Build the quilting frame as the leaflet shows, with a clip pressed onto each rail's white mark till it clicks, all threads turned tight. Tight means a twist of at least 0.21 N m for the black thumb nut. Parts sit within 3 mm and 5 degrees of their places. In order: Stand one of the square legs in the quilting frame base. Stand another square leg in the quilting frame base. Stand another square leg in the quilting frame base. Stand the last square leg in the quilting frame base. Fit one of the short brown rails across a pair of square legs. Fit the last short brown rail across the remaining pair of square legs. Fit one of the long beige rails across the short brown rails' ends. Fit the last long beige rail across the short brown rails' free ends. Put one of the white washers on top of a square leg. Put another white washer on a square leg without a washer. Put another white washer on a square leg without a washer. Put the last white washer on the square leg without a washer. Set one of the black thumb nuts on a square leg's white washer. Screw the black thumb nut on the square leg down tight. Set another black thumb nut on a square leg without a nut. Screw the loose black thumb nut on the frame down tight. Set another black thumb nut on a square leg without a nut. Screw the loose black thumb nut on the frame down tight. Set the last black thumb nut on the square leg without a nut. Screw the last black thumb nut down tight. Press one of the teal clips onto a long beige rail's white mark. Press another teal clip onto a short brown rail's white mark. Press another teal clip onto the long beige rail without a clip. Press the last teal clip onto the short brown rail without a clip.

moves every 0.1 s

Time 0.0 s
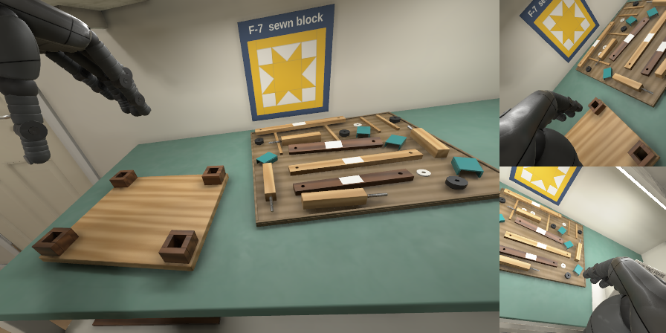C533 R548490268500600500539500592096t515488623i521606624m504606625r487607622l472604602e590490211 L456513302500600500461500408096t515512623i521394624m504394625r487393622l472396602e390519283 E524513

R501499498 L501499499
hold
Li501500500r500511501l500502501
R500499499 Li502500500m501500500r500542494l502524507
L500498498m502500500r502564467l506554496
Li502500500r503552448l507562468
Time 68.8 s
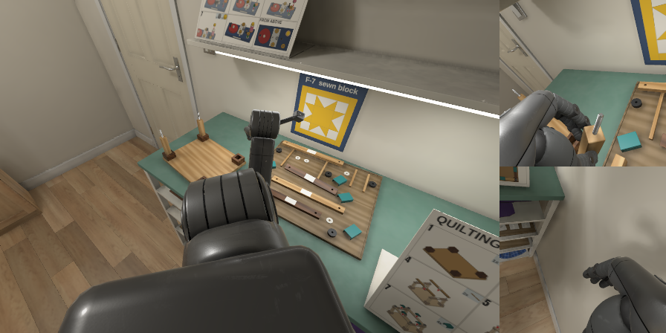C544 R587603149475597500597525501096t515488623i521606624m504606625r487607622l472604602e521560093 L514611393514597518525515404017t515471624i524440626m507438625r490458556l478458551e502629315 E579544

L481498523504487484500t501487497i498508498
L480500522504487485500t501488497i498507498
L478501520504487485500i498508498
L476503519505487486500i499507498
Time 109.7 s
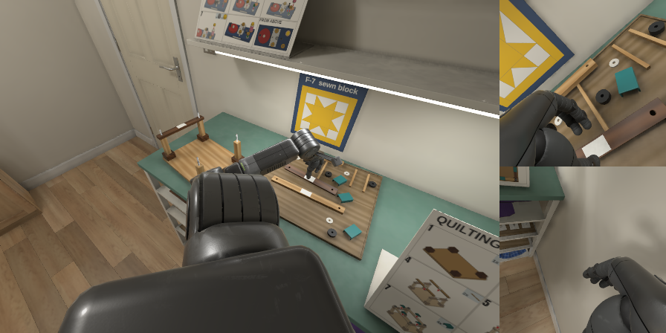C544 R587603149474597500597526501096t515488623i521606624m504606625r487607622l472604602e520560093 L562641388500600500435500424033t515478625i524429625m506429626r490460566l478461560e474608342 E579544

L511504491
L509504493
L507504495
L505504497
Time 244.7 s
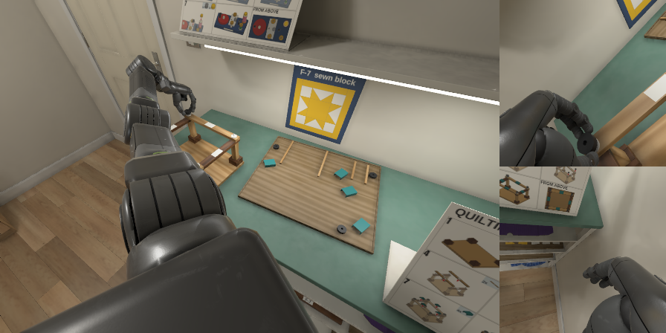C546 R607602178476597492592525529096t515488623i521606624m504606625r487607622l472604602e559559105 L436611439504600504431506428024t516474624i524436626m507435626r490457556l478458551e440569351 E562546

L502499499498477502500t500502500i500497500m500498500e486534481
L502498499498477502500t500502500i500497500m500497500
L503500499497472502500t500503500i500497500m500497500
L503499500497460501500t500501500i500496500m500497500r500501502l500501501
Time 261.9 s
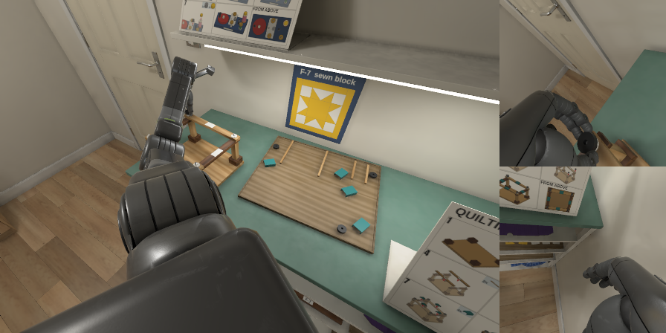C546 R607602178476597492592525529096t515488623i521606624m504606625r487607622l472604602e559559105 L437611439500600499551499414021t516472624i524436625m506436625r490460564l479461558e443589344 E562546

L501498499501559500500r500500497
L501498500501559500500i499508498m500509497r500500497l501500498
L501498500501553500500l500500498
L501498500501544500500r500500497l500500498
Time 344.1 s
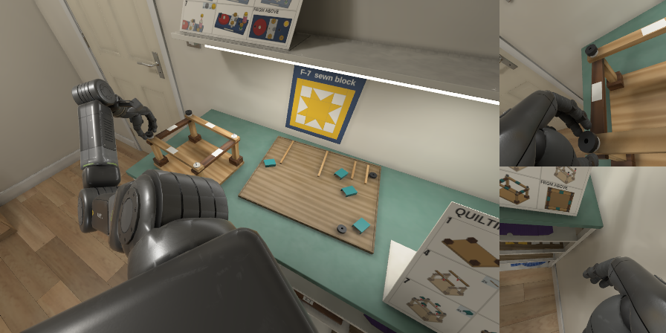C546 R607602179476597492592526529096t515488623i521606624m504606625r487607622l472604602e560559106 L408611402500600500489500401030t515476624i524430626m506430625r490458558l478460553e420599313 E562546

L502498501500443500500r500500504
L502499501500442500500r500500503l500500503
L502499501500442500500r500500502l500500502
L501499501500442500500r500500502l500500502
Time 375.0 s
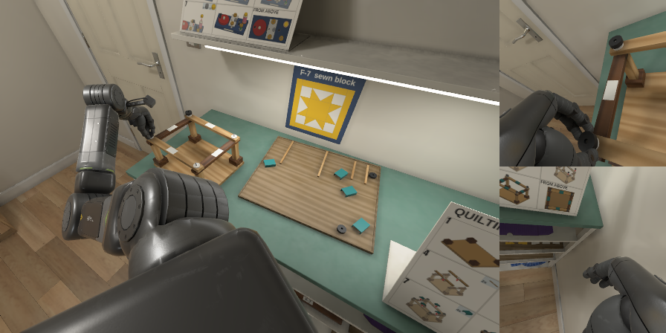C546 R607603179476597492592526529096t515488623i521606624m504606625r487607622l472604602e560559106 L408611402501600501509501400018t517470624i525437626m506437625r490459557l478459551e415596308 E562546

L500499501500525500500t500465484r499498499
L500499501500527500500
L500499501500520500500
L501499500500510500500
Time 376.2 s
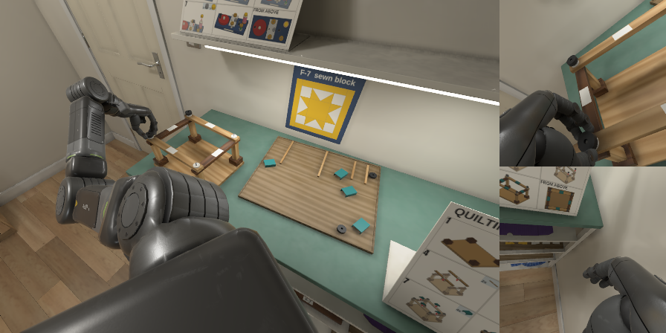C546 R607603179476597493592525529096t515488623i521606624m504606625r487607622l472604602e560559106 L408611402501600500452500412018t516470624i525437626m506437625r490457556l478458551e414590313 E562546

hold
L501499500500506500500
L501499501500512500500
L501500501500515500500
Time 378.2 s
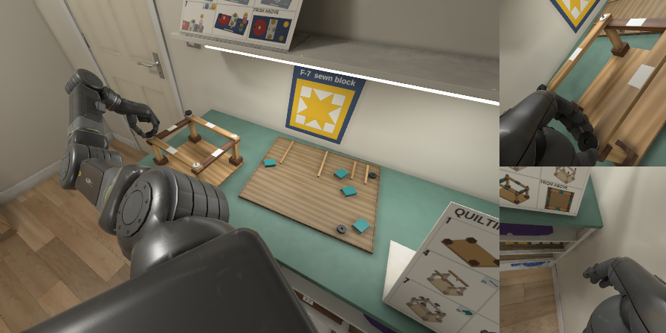C546 R607603179476597493592525529096t515488623i521606624m504606625r487607622l472604602e560559106 L408611402501600500412501452018t517470624i524437626m505438624r490457556l478458551e416578326 E562546

L502499501500510500500
hold
hold
hold
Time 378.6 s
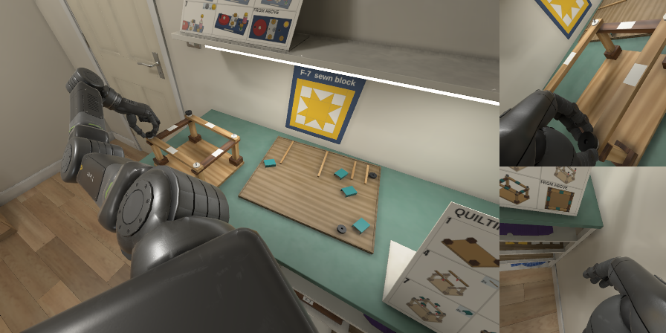C546 R607603179476597493592525529096t515488623i521606624m504606625r487607622l472604602e560559106 L408611402501600499410501457018t517470624i524437626m505438624r490457556l478458551e417576328 E562546

L501499500500506500500
L501499500500512500500
L502499501500515501500t495465484
L502499501500515501500
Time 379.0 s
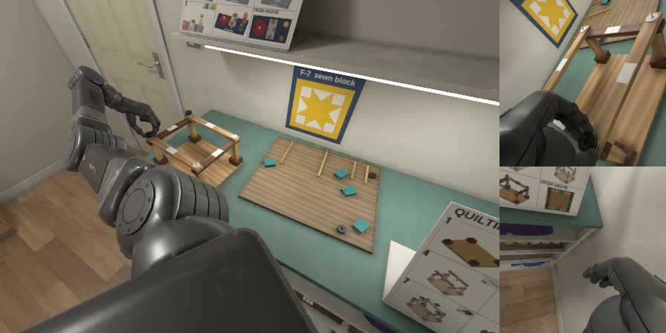C546 R607603179476597492592526529096t515488623i521606624m504606625r487607622l472604602e560559106 L408611402501600499404500471018t517470624i524437626m505438624r490457556l478458551e418572332 E562546

hold
L502499500500504500500
hold
hold
hold
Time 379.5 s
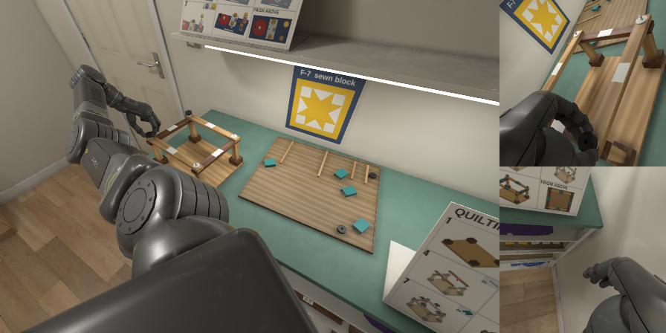C546 R607603179476597492592525529096t515488623i521606624m504606625r487607622l472604602e560559106 L408611402501600499403501476018t517470624i524437626m505438624r490457556l478458551e420570335 E562546

L501499501500504500500
L501499501500508500500t494465484m501513494
L501499501500510501500
L502499500500509501500
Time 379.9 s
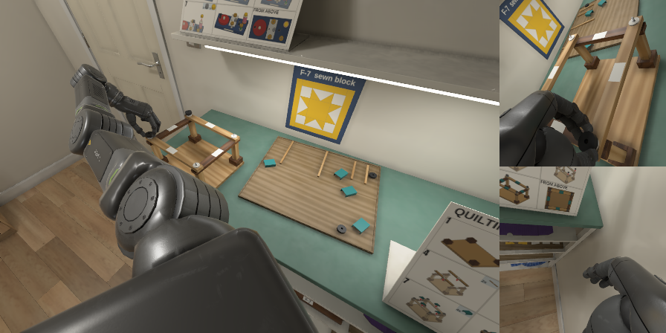C546 R607603179476597493592525529096t515488623i521606624m504606625r487607622l472604602e560559106 L408611402501600499401501484018t516470624i524436626m506438624r490457556l478458551e422565338 E562546

L502499500500506500500
hold
hold
hold
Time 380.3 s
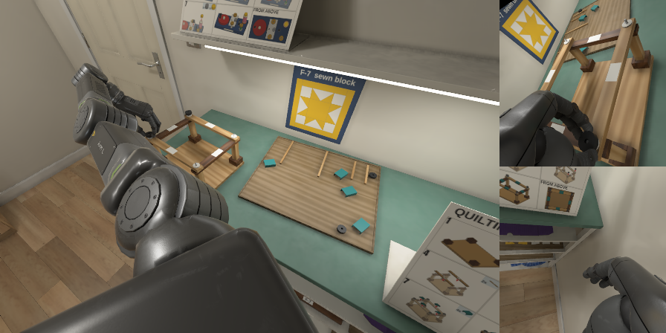C546 R607603179476597492592525529096t515488623i521606624m504606625r487607622l472604602e560559106 L408611402501600499401501489018t516470624i524436626m507438624r490457556l478458551e424563341 E562546

L501499500500491501500t496481494i498512497m500507498
L502499499500481501500t500501500i500501500m500501500
L502500498501476500500i500499500m500499500
L501500498500473500500t501501500i500498500m500499500
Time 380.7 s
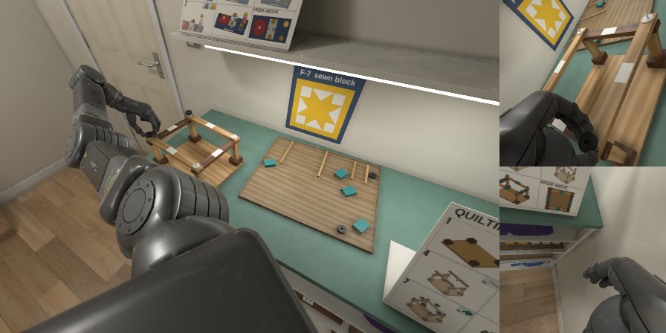C546 R607603178476597492592525529096t515488623i521606624m504606625r487607622l472604602e560559105 L408611402500600500405500469022t515473625i525435626m507436625r490457556l478458551e418573332 E562546

L501500498500463500500t501501499i499498499m500498499
L502500498500452500500t501502499i499497499m500498499
L502499497500445500500t501505500i499495500m500494500r500502504l500500502
L502498498501442500500t500504500i500496500m500493500r500501503l500501503
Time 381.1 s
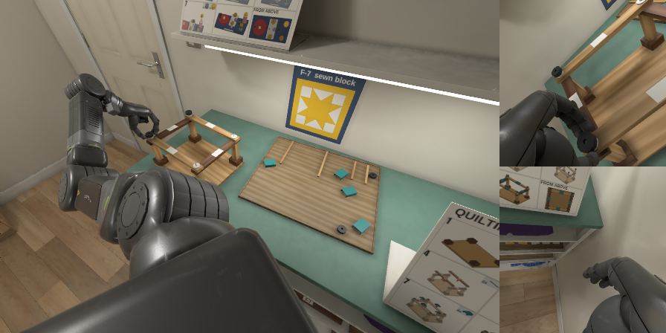C546 R607603178476597492592525529096t515488623i521606624m504606625r487607622l472604602e560559105 L408612402500600499441499420028t516475624i524432625m507432625r490457556l478458551e414588316 E562546

L502498499501442500500m499496500r500502507l501503504
L503498500501445499500t499500500m499500500r500500504l501502505
L503498501501462499500r500500504l500500503
L502499501501483500500r500500502l500500503
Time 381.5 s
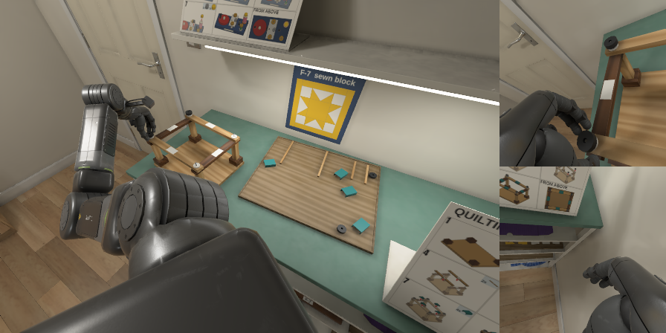C546 R607603179476597492592525529096t515488623i521606624m504606625r487607622l472604602e560559106 L408611402501600501504501400033t515477624i524429625m506429625r490459562l479461556e415596308 E562546

Lr500500502
Ll501501502
Lr500500502
Lt500496500i500505500m500504500r500501502
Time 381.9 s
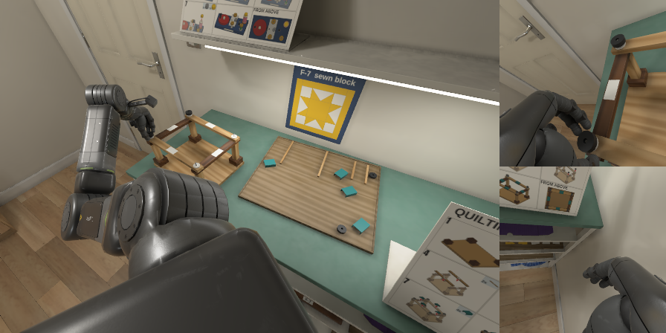C546 R607603179476597492592525529096t515488623i521606624m504606625r487607622l472604602e560559106 L408612402500600501511501401032t515477624i524429625m506429625r490459564l478461559e416597307 E562546

hold
Lt500496500i500505500m500504500
Lt500497500i500505500m500504500
Lt500497500i500501500m500504500
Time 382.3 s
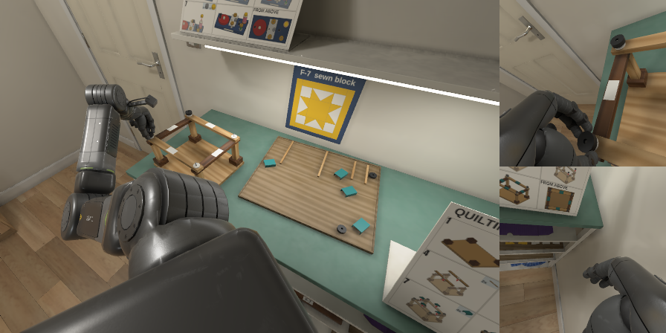C546 R607603179476597492592526529096t515488623i521606624m504606625r487607622l472604602e560559106 L408611402500600501511501401023t515472624i524434626m506434625r490460566l479461559e416597307 E562546

Lt500497500m500499500
Lt500496499i499504499m500502499
Lt501482494i498512496m500509496r500500497l500499498
Lt503470487i497519493m500516493l501500497
Lt504466485i497521492m499518492r500500497l501499497
L501499500500507500500i497520493r500500497l501499497
L500499500499522500500r500500497
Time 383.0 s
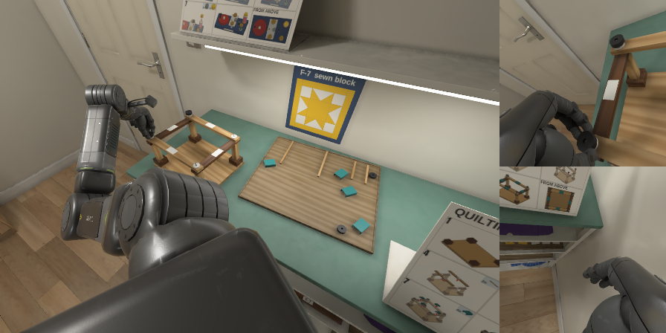C546 R607603179476597492592526529096t515488623i521606624m504606625r487607622l472604602e560559106 L408612402500600501508501400018t516469624i524436625m505436624r490460563l479460556e415596308 E562546

L500499501499531500500l500500498
L500499501500529500500t501467485i497521492m501515493r500500497l500500498
L501499500501519500500
L501498500500510500500t495467485m501512495r500499497l500499498
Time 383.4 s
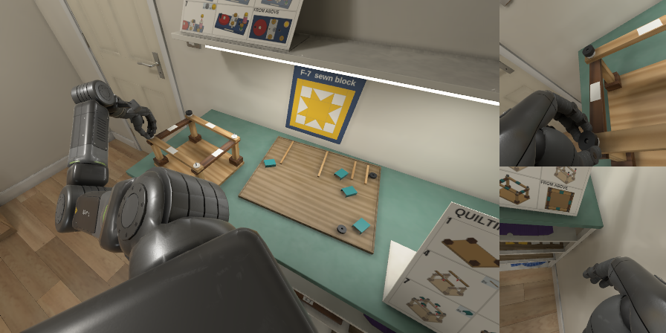C546 R607603179476597492592525529096t515488623i521606624m504606625r487607622l472604602e560559106 L408612402501600501472501404017t523469624i523435625m505439624r490460559l479460553e414592310 E562546

hold
hold
Lt492467485r500499498l500499499
hold
hold
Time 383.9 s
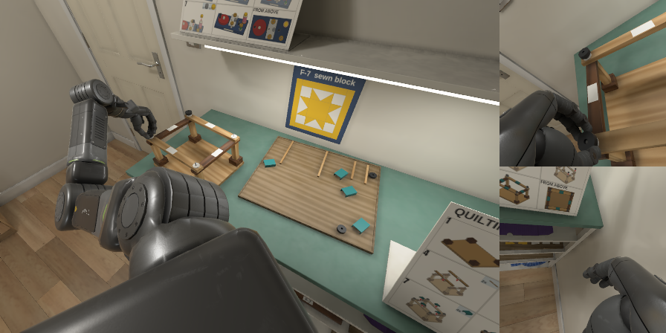C546 R607603179476597492592526529096t515488623i521606624m504606625r487607622l472604602e560559106 L408611402501600500470500405017t521469624i523436625m505438624r490458556l478459551e414592311 E562546

L501499500500505500500t492467485i498520493m501514494r500499499
L501499500500510500500
L500499500500512500500t491467484i498519493
L500499500500512500500
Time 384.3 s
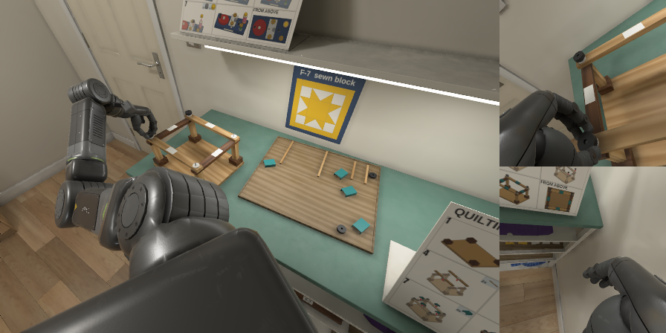C546 R607603179476597492592526529096t515488623i521606624m504606625r487607622l472604602e560559106 L408612402501600500462501407017t521469624i524437625m506437625r490457556l478458551e414591312 E562546

L501499500500508501500t489467484i497517493m500514493
L501499500
hold
L501499500500501500500
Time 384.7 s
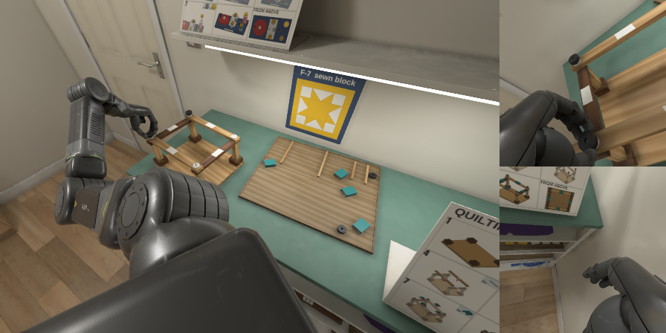C546 R607603179476597493592525529096t515488623i521606624m504606625r487607622l472604602e560559106 L408612402500600500455500411018t515469624i525436625m506437625r490457556l478458551e414590313 E562546

hold
Lt496467485i496519493
L501499500500503500500
L501499500500505500500
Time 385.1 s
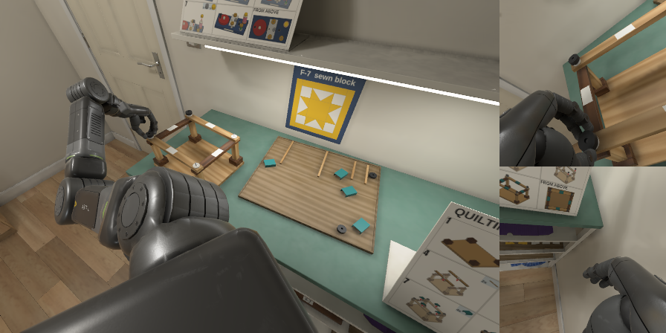C546 R607603179476597492592526529096t515488623i521606624m504606625r487607622l472604602e560559106 L408612402501600500454501411018t515469624i525436625m506437625r490457556l478458551e414590313 E562546

L502499500500507500500
L502499501500508500500
L501499501500507500500
hold
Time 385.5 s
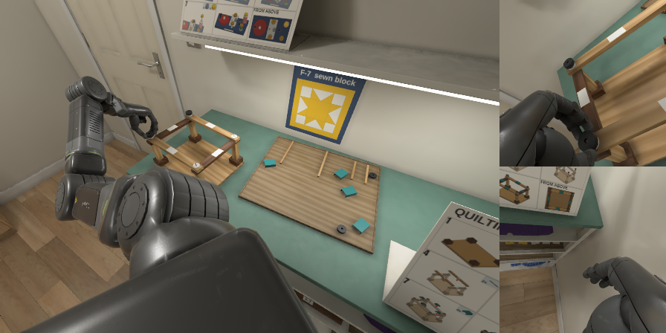C546 R607603179476597493592525529096t515488623i521606624m504606625r487607622l472604602e560559106 L408612402501600500447501415018t515470624i525436625m506437624r490457556l478458551e414588315 E562546

hold
L502499500
hold
Lt497467485
L501499500500502500500
L501499500500505500500
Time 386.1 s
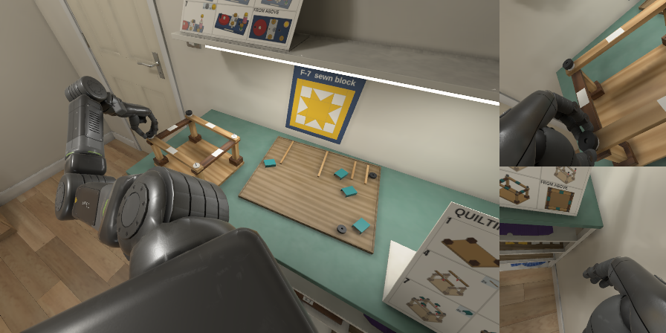C546 R607603179476597492592525529096t515488623i521606624m504606625r487607622l472604602e560559106 L408612402501600501446501416018t515470624i525436625m506437624r490457556l478458551e414588315 E562546

L502499500500507500500
L502499500499508501500
L502499500500508501500
L502499500500506500500
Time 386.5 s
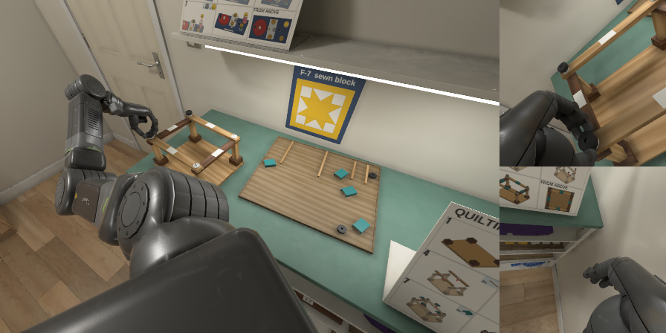C546 R607603179476597492592525529096t515488623i521606624m504606625r487607622l472604602e560559106 L408612402500600500439500421018t515470624i525436625m506437624r490457556l478458551e414587316 E562546

hold
hold
L502499500500491500500t498474490i497515495m500510496
L502499500500482500500t499491498i499505499m500504499
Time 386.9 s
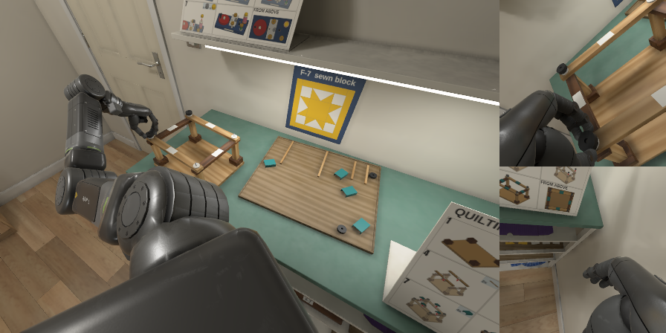C546 R607603179476597492592525529096t515488623i521606624m504606625r487607622l472604602e560559106 L408612402501600500438501422018t515470624i525436625m506437624r490457556l478458551e414587316 E562546

L502499499500477500500t500501500i500499500m500499500
L502499499500478500500i500498500m500499500
L502499500500485500500t501501500i500497500m500499500
Lt501501500i500497500m500499500
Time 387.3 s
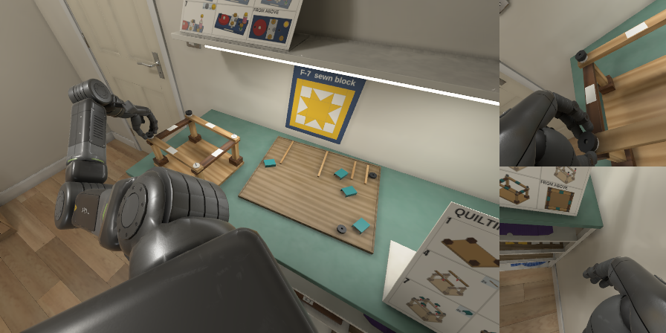C546 R607603179476597492592526529096t515488623i521606624m504606625r487607622l472604602e560559106 L408611402501600500466501406023t514472624i526434625m506435625r490457556l478458551e414591311 E562546

Lt501505500i500495500m500495500r500501501l500501501
Lt502505500i499497500m500494500r500503503l500501504
Lt501504500m500496500r500502506l500501503
Lt500504500i499497500m500496500r500501504l501502506
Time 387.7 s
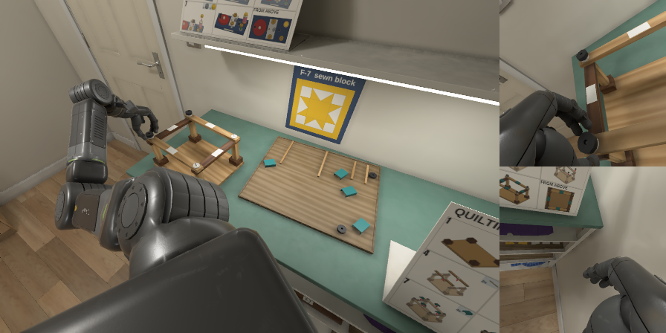C546 R607603179476597492592526529096t515488623i521606624m504606625r487607622l472604602e560559106 L408612402501600500466501406033t515477624i525430625m506429625r490460559l478460554e414592311 E562546

Li499497500r500500503l500500503
Lr500500502l500500503
Lr500500502l500500502
L501494500r500500502
